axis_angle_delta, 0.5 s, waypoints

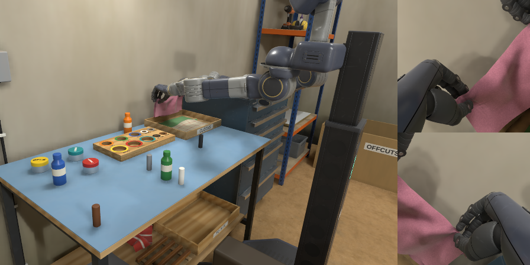R 800 -167 153, 56 -1 -83, 81 24 54, 0, tips 17 38 122, 21 56 124, 4 46 126, -12 47 121, -28 88 110. L 796 7 139, 55 0 -83, -81 25 -54, 0, tips 16 -40 123, 21 -54 125, 4 -52 125, -12 -47 122, -27 -49 110. Base. Camera -237 1110 501, 53 -78 -33, -81 -58 7

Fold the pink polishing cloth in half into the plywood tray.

right position: 1.4 0.0 -0.9; rotation: 0.19 -0.98 -0.01 1.3; thumb: -0.1 0.6 -0.2; index: 0.0 -0.2 -0.1; middle: 0.0 -0.4 -0.2; little: 0.0 0.1 0.0
left position: 1.3 0.0 -0.8; rotation: 0.01 -1.00 0.02 1.2; thumb: 0.0 -1.3 -0.5; index: 0.0 0.9 -0.3; middle: 0.0 0.4 -0.2; ring: 0.0 0.0 0.0; little: 0.0 0.0 0.0
base: 0.0 0.0 0.0
